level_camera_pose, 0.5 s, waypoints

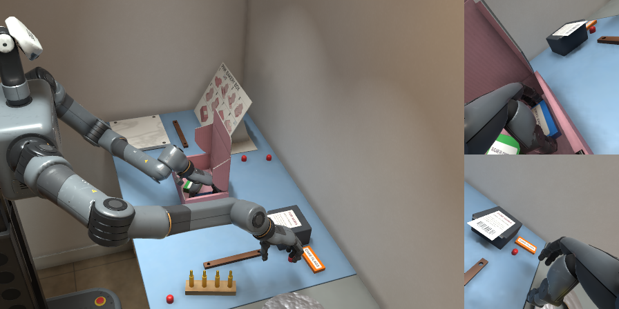R 175 1062 935, 0 100 0, 96 0 29, 61, tips 17 8 124, 27 86 125, 6 86 125, -16 86 121. L -53 1179 1282, 2 100 -6, -96 0 -29, 70, tips 17 -4 124, 28 -90 125, 6 -90 125, -16 -91 121. Base. Camera 2059, 2 60 80, 100 -4 0
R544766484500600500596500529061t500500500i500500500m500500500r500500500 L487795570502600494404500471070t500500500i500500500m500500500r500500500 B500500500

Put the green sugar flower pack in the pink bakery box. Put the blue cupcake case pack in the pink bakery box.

R544766484500600500596499529061 L487795570502600494404500471074t500503500i500497500m500497500r500497500
